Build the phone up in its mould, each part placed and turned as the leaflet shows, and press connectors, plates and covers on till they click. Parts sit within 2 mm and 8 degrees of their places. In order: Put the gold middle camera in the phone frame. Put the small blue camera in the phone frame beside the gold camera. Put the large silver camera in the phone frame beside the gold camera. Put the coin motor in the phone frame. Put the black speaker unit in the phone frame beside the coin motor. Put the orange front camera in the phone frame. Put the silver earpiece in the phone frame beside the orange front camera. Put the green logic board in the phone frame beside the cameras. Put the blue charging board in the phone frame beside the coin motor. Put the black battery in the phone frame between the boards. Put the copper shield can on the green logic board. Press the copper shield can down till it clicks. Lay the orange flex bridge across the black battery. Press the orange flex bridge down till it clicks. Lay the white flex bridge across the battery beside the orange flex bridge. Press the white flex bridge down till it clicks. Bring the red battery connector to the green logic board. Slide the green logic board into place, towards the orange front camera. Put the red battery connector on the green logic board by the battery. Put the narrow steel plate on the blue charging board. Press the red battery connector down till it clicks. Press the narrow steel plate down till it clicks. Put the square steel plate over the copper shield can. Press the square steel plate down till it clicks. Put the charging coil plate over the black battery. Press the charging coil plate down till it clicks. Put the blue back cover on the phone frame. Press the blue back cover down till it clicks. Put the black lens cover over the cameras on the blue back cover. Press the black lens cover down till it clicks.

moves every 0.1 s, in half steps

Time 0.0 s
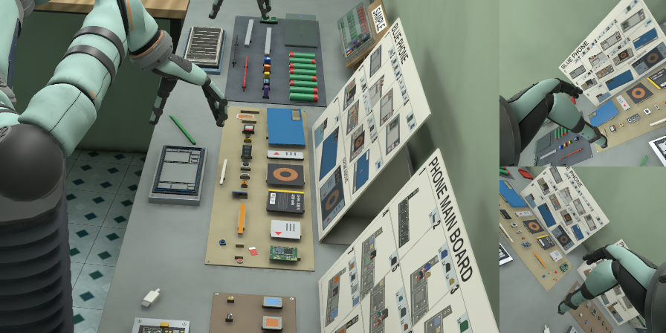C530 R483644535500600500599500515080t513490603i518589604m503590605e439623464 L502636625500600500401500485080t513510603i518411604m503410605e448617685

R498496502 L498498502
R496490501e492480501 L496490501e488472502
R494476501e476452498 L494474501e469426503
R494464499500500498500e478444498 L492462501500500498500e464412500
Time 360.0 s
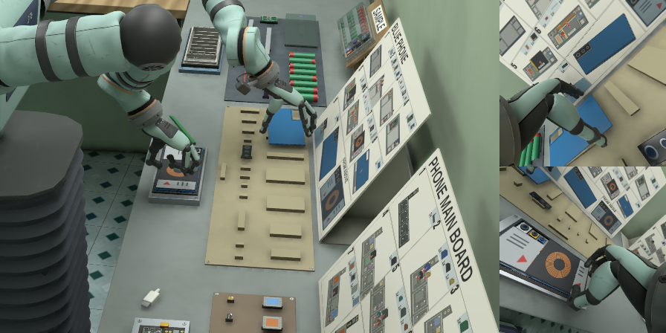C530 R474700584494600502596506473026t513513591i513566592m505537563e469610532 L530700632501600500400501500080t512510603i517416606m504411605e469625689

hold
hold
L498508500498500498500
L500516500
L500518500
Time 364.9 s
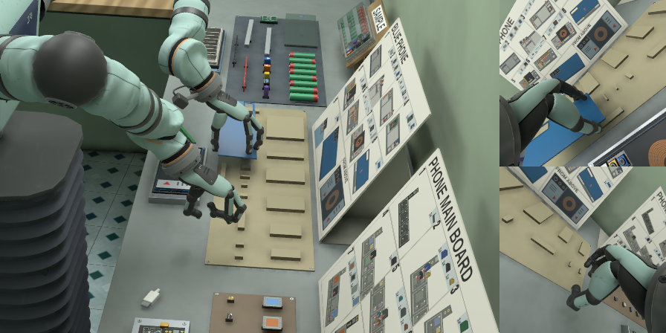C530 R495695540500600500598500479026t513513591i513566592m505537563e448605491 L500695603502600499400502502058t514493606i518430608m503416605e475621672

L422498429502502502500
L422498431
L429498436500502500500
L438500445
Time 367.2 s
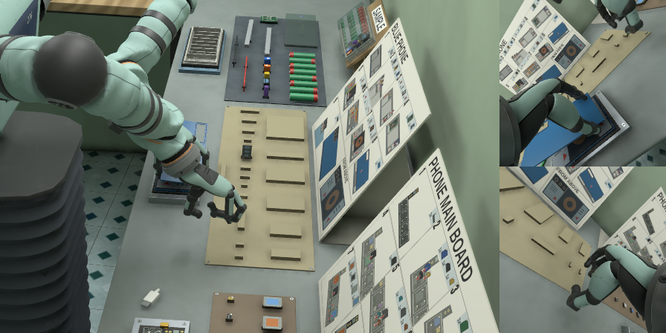C530 R495695540500600500598500479026t513513591i513566592m505537563e448606491 L477696581502600499400502504058t511493606i518430608m504415605e475619644

L493502505486502496500
R497496504 L491502505485502495500
L493502505485502495500
L491502505485502495500t501480498i499501500
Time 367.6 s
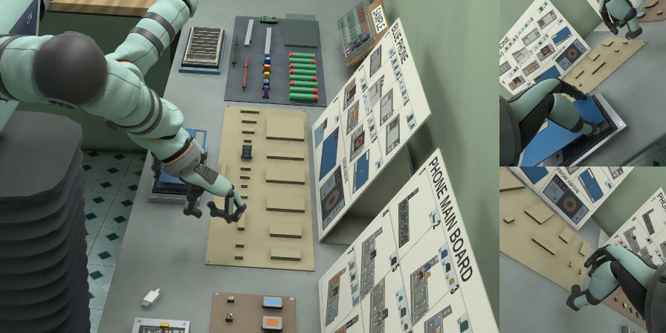C530 R495695541500600500598500479026t513513591i513566592m505537563e448605491 L476697581505599489400505505058t511493606i518430608m504415605e476622649

L491502505485502495500
L491502505485502495500
L491502505483502495500e504532527
L493502505483502495500e503542533
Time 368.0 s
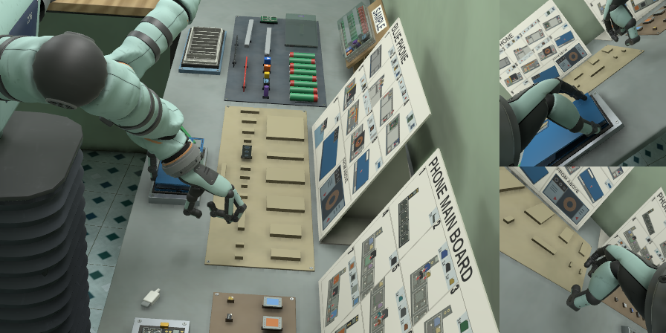C530 R495696541500600500598500479026t513513591i513566592m505537563e448606491 L474699581508596475401510506058t512493606i518430608m504415605e477627653

L493502505485502495500
Le499524516
hold
hold
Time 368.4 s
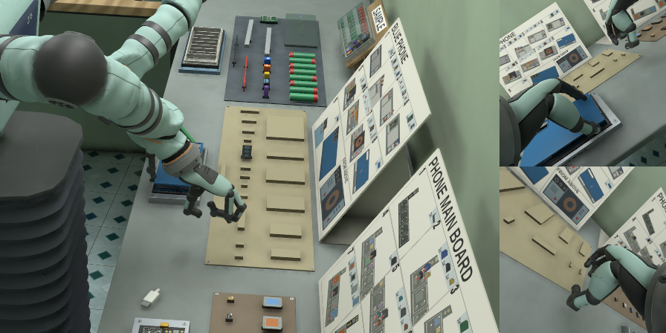C530 R495695541500600500598500479026t513513591i513566592m505537563e448606491 L474699581509595470401512506058t512493606i518430608m504415605e477633657

hold
hold
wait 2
L498500502496500499500e500514510
L497502504e499526516
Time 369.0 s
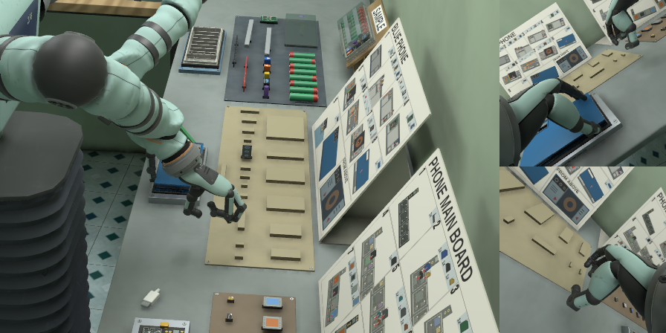C530 R495695541500600500598500479026t513513591i513566592m505537563e448606491 L474699581510595469401512506058t512493606i518430608m504415605e477634658

L499502504498498498500e498528514
L500502502t502480498m500521498e498524510
L498502502498500500500e498522512
Le498522512
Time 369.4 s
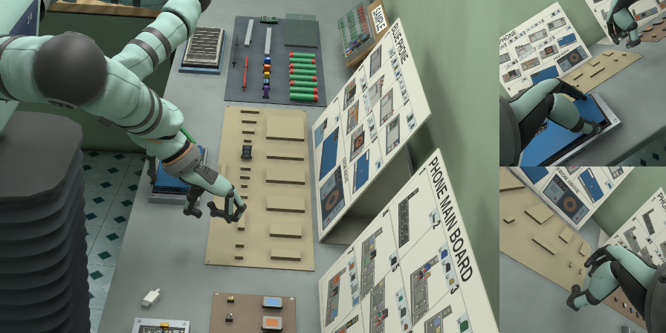C530 R495695541500600500598500479026t513513591i513566592m505537563e448606491 L474700581511594468401513505058t513493606i517430608m503415605e477639660

L498498502t499482498i500505500m501518499
Lt499481498i500506500m501520499
hold
hold
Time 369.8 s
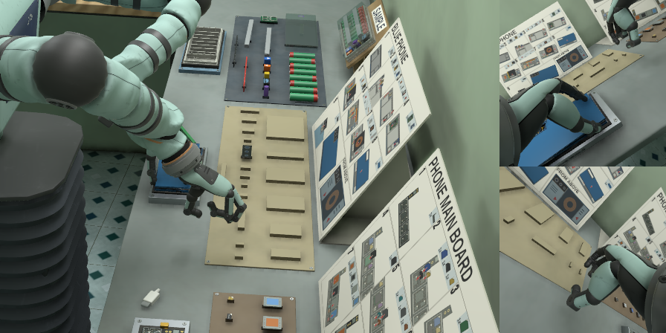C530 R495695541500600500598500479026t513513591i513566592m505537563e448606491 L474700582510594468401513505056t514493606i517433608m503415606e476641661

Lt499490500i500501500m501510500
Lt500499500i500499500m501500500
Lt500501500i500498500m500499500
Lt500502500i500497500m500498500
Lt500502500i500497500m500498500
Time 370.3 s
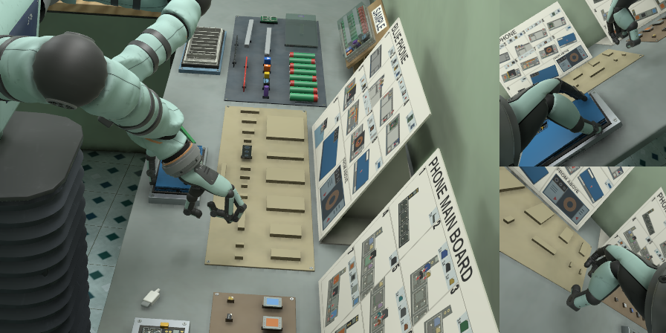C530 R495695541500600500598500479026t513513591i513566592m505537563e448606491 L474700582510594468401513505059t514494606i517431608m503414606e476641661

Lt500503500i500497500m500497500
Lt499510499i500490499
Lt499512499i500488498
Lt499510499i500488498m500501500
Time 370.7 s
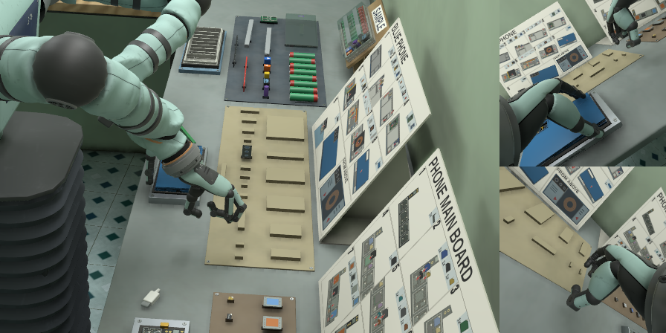C530 R495695541500600500598500479026t513513591i513566592m505537563e448606491 L474700582510594468401513505074t513503605i517421607m503411606e476641661

Lt500506499i500492498
Lt500503499
Li500497499
Lm501500500
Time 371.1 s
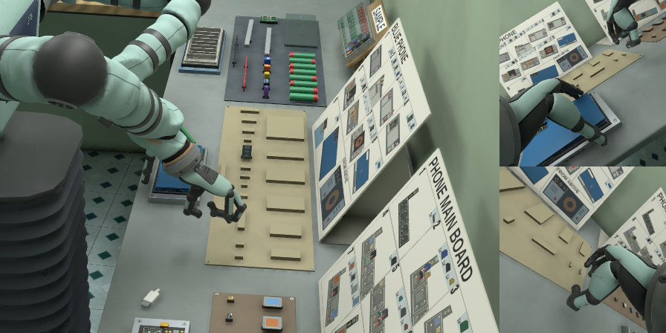C530 R495695541500600500598500479026t513513591i513566592m505537563e448606491 L474700582510594468401513505080t513508604i518414605m503412606e476641661

Li500499500
hold
Li500498499m500501500
Li499498499m500514499
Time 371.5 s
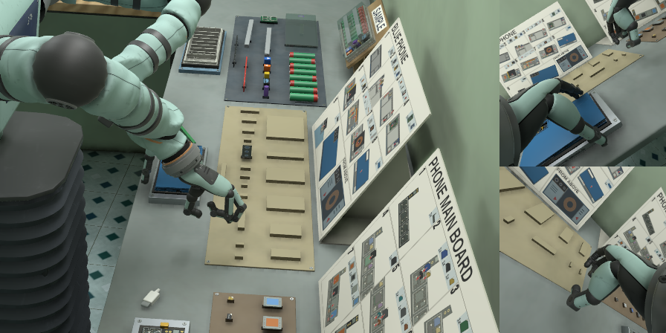C530 R495695541500600500598500479026t513513591i513566592m505537563e448606491 L474700582510594468401513505080t513509604i518413605m504412606e476641661

Lt500501500i497498499m500537488
Li496499499m501547467
Lt500501500m501543460
Lm502528464
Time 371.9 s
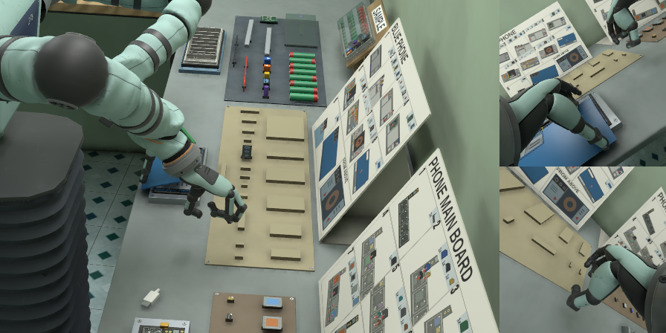C530 R495695541500600500598500479026t513513591i513566592m505537563e448606491 L474700582510594468401513505065t514513602i514412604m504458578e476641661

Li499499500
Lm500501495
hold
Lm500500499
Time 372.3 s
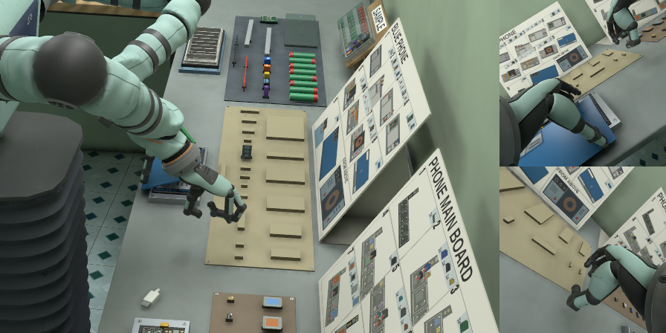C530 R495695541500600500598500479026t513513591i513566592m505537563e448606491 L474700582510594468401513505061t513510603i513411604m505463563e476641661

L498492502
R498496502 L496484501i500501500e499504508
L501478506502500500500t500494501i500506501e497510518
L510474514504500501500t500491500i500510498e496512528
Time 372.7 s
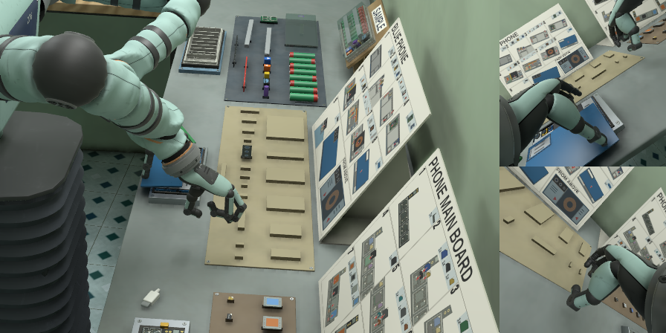C530 R495695541500600500598500479026t513513591i513566592m505537563e448605491 L475697582510595469401512505055t513507604i513415605m505463562e476641663

L521476524506500501500t500489495i500515490e496500536
L531478533508500501500t500487488i500514487
L538480543510500504500t499489488i500510490
L541482545510498504500t500489491i501510496
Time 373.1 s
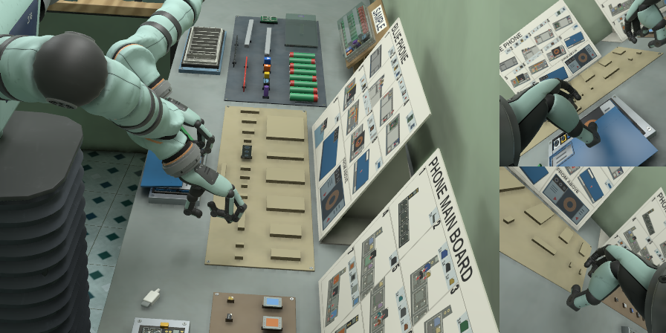C530 R495695541500600500598500479026t513513591i513566592m505537563e448605491 L482693590508597475401510506031t513491593i513433592m505463562e475638671

R494496511 L541488547512498504500t501489496i501510499
R488494526 L541492547512500502500t501491498i501505499
R478494549 L543496547512500502500t500496499i500505499
R469496570500500502500 L543500547512498504500i500503500
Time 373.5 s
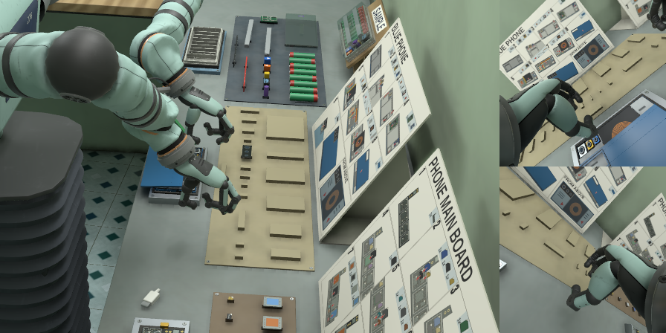C530 R491695548500600500598500479026t513513591i513566592m505537563e451605495 L492692601505599484400507506017t514482590i514441591m505463562e473634681

R464500585 L543504547512498504500
R461502595499500504500 L543508547512498504500t500498500
R458504599501500504500 L541512547512500504500t501496500
R458506597 L541516547512500504500t500499500i500503499
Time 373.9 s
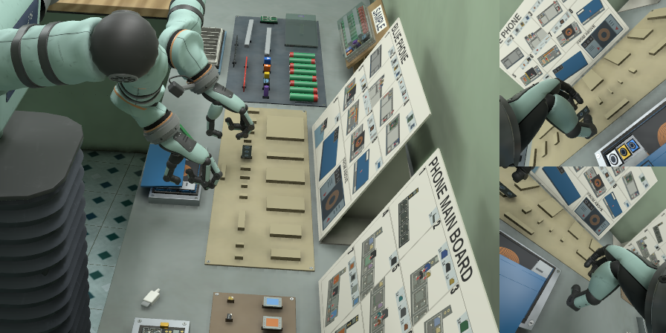C530 R483696569497600500598503478026t513513591i513566592m505537563e462606512 L502695612502600493400502506014t514480590i514443592m505463562e470632687

R459508591502500502500 L540518543512498502500t500494498i501507497m500500498
R463508581501500504500 L536522538510498502500t500499500i500501500m500501500
R472506562 L527522531508500501500t501494499i501504499m500500499e497504506
R481506544 L517520519506500501500t500501501i499496501m500500501
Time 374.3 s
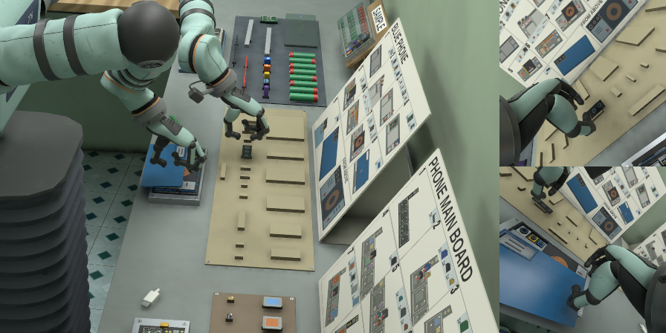C530 R476698586496600500598504478026t513513591i513566592m505537563e468609531 L509701620500600500400500505008t514476590i515447590m505464561e469633690

R488504522 L509512509t500501501
hold
Li500499501
hold
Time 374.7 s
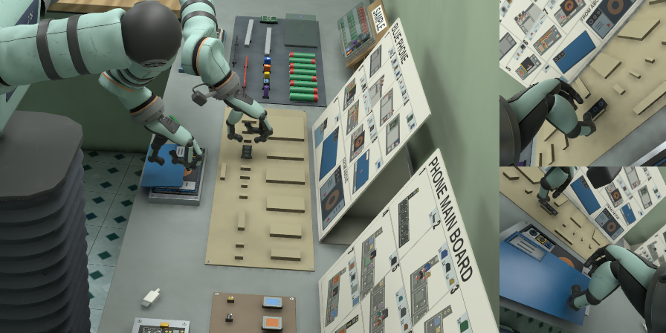C530 R475699587496600501598505478026t513513591i513566592m505537563e469610534 L510702621500600500400500505012t514478591i514443591m505464562e469634691

hold
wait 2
L497498495
R498498498
hold
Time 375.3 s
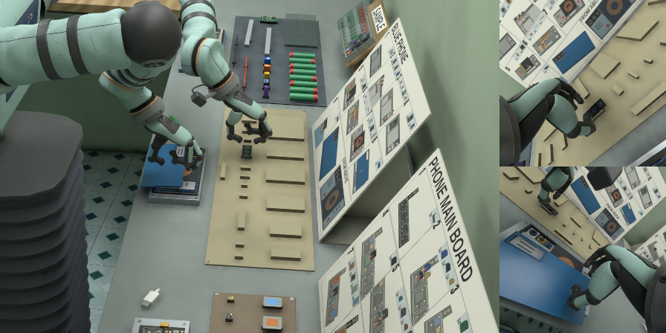C530 R475699587495600501598505479026t513513591i513566592m505537563e469610534 L510702620500600500400500505012t514478591i514443592m505464562e469634690

L498496500
hold
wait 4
R498492500 L498488500
R498488500t500497500i500503500 L498480502
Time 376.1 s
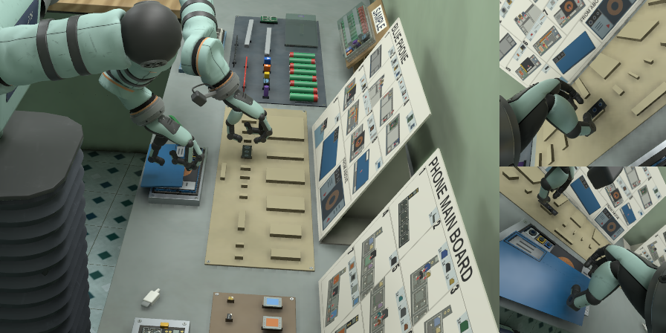C530 R475699587496600501598505479026t513513591i513566592m505537563e469610534 L510701620500600500400500505012t514478591i514443592m505464562e469633690

R495490503500498500500t499492505i499509505 L498482510
R493494507498496498500t499488510i499514512 L498486522
R490498513499494496500t500486513i500516512 L500486536
R489498518499490494500t501486508i501513506 L501486547
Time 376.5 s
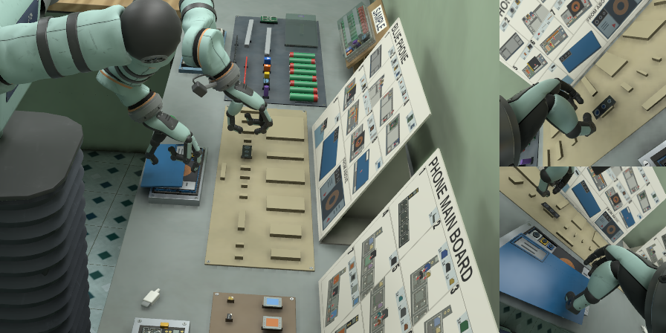C530 R474698589497600500598503481046t513501601i512582603m505537563e469609536 L510699625500600500400500505012t514478591i514443592m505464562e466631695

R488496522499488492500t502490503 L500490540
R486496522499488492500t499495500 L498494526
R484498522499488492500t499498499 L498498510
R486498522499488492500
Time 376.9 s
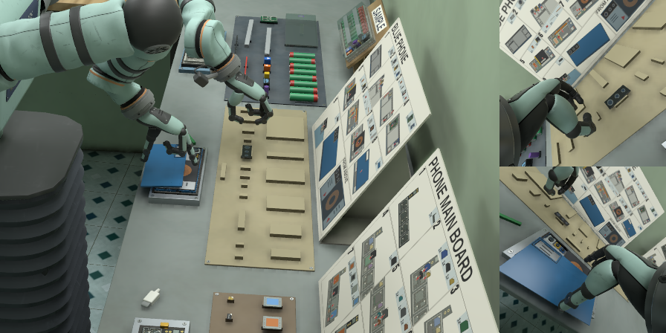C530 R472698593502600499599498489058t513491604i513588604m505537563e468608543 L510698632500600500400500505012t514478591i514443592m505464562e463630700

R489498518501490494500 L498496498
R489498517501490494500t500499500e496494526
R490496513501492496500e494490523
R493496507500496498500e493486517
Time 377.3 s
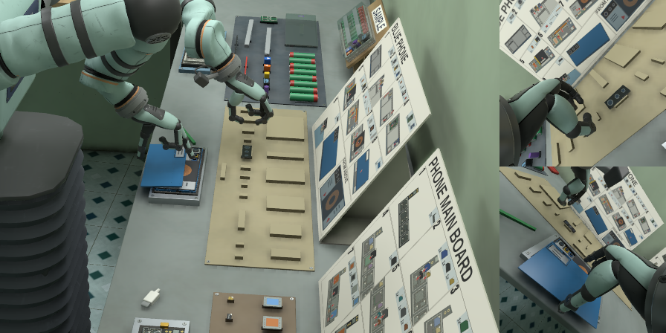C530 R470698598507600499600493497060t513490603i513588604m505537563e467607549 L510698632500600500400500505012t514478591i514443592m505464562e463630700

R496496501500498498500e497492508
R498496500
hold
hold
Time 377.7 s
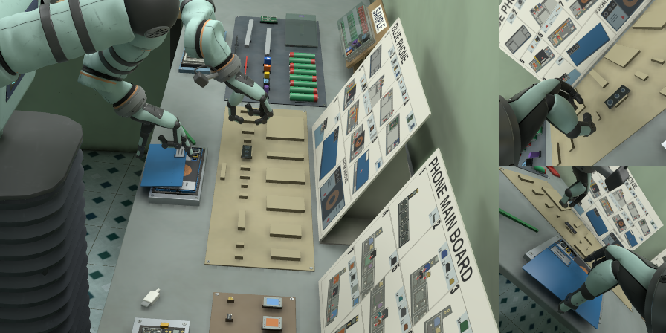C530 R470698599508600500600492499059t513490604i513588604m505537563e467606551 L510698632500600500400500505012t514478591i514443592m505464562e463630700

hold
hold
hold
R498506498500500502500
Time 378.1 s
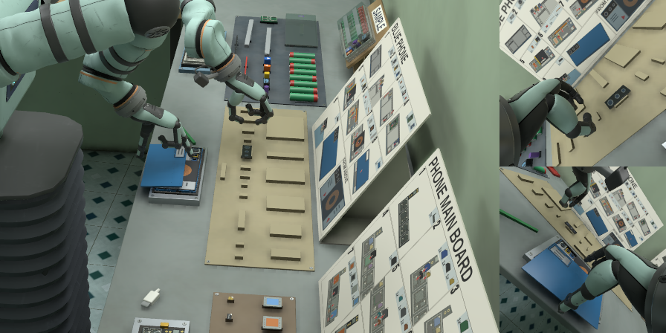C530 R470698599508600500600492499059t513490604i513588604m505537563e467606551 L510698632500600500400500505012t514478591i514443592m505464562e463630700

R498514498501500504500
R498514498501500504500
R496510497
R496506497
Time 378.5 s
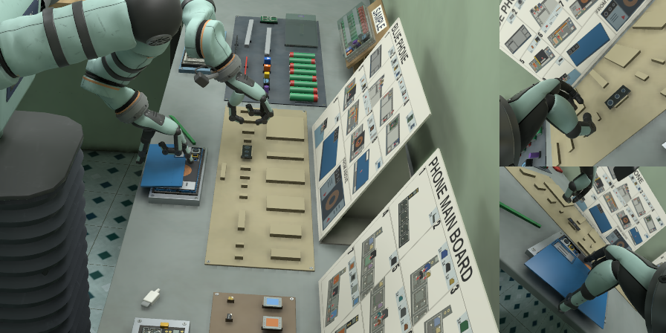C530 R470701599506600500600494499059t513490604i513588604m505537563e468608550 L510698632500600500400500505012t514478591i514443592m505464562e463630700

R498502498
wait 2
Rt500506501i500498501
Rt500507501i500495501
hold
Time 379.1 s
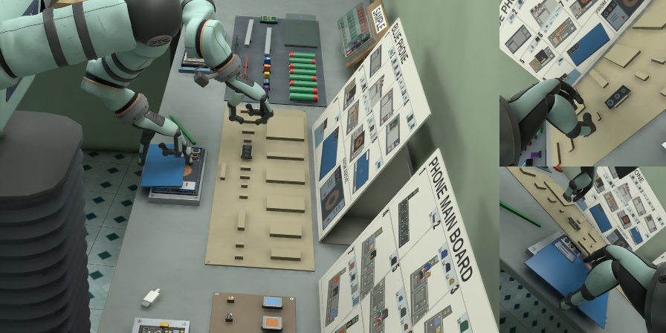C530 R470702598506600500600494499054t513495604i513586605m505537563e468609550 L510698632500600500400500505012t514478591i514443592m505464562e463630700

Ri500496500
Rt500505501i500494502m500500499
Rt500509501i500490502m500500497
hold
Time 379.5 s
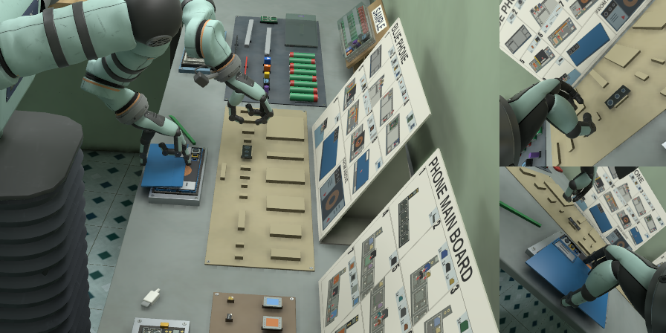C530 R470701598506600500600494499050t513497605i513583606m505537562e468609550 L510698632500600500400500505012t514478591i514443592m505464562e463630700

Rm500500497
Rm500500497
hold
Rm500500497
R498496500
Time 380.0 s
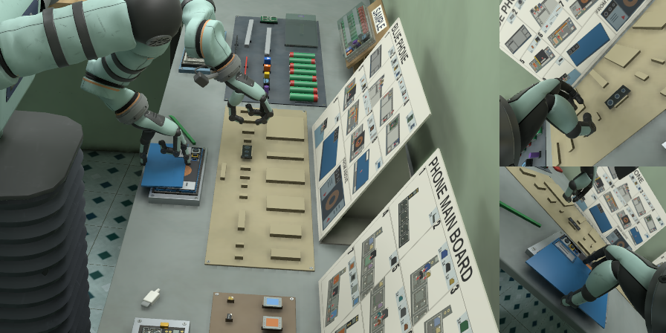C530 R470701598506600500600494499049t513498605i513582606m505537557e468609550 L510698632500600500400500505012t514478591i514443592m505464562e463630700

R498494500
R498492498m500500498
hold
Rt500506500i500495500m500500498
